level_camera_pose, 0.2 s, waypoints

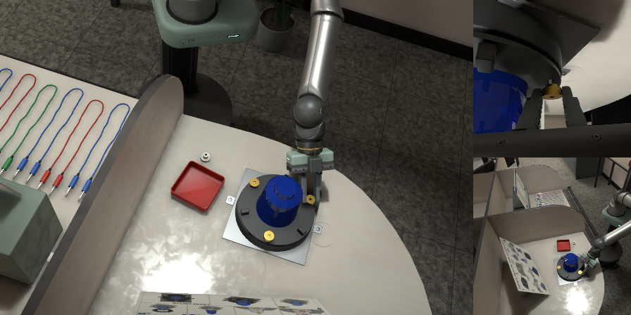R 324 1100 566, 13 71 -69, 98 0 19, 25. Base. Camera 1169, 10 85 52, 99 -12 0
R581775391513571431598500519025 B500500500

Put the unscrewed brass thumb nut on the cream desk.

R581773391513571431598500519000
